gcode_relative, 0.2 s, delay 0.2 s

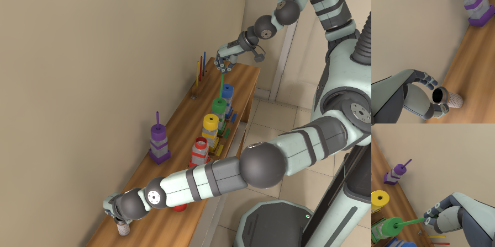R 440 -5 302, 8 -10 -99, 98 18 6, 0, tips 13 33 104, 19 41 105, 6 47 106, -9 35 51. L 567 513 95, 1 1 -100, -94 35 0, 43, tips 13 -12 104, 20 -67 105, 5 -67 105, -8 -34 56. Base. Camera 245 875 875, 26 -69 -68, -93 -37 2

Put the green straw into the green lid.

T1 G91 G1 X-0.2 Y-0.7 Z-27.8
T2 G91 G1 X0.0 Y0.0 Z0.0 A0.0 B0.0 C0.0 S43.0
